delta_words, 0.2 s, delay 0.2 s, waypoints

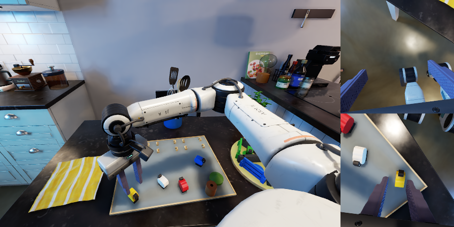R -123 437 272, 1 100 1, -66 1 -76, 38. L -362 326 22, 0 100 0, 74 0 67, 128. Base. Head -42 31. Camera 526, 0 51 86, 100 0 0

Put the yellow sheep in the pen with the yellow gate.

R left 8 down 11 near 2 ccw 1 tipleft 1 L right 1 near 1 tipaway 0 B500500500
